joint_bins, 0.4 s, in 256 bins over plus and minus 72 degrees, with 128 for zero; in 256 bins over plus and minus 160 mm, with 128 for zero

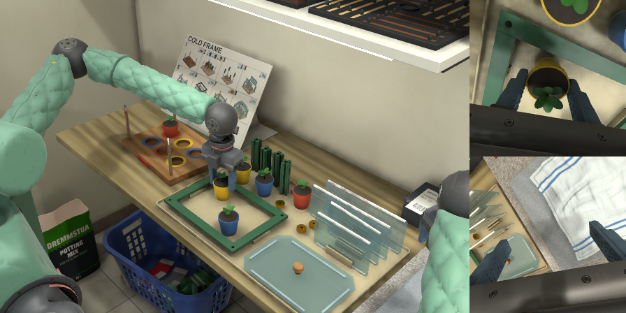R joints 111 80 -84 106 -80 93 -134, 679 -558 247, 31 14 -94, -27 -94 -23, 110. L joints 111 40 -107 115 103 -80 85, 683 98 54, 0 -1 -100, 23 -97 0, 54. Torso joints 491. Base. Camera -43 -835 920, 53 64 -55, 77 -64 0

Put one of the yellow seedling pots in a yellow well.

128 128 128 128 128 128 128 255 131 132 132 126 132 122 119 118 128 128 128 128
